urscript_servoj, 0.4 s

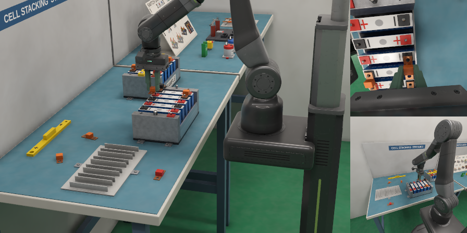R joints -10 24 103 0 53 -80, 453 4 139, 0 0 -100, 100 0 0, 21. Torso joints 484. Base. Camera -181 1769 845, 27 -87 -40, -96 -29 -3
servoj([-0.1764, 0.4144, 1.7957, 0.0028, 0.9285, -1.3954])
rq_move(207)
set_torso([0.484])
set_base([0.000, 0.000, 0.0000])

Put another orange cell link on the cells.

servoj([-0.1757, 0.4508, 1.8194, 0.0025, 0.8680, -1.3960])
rq_move(252)
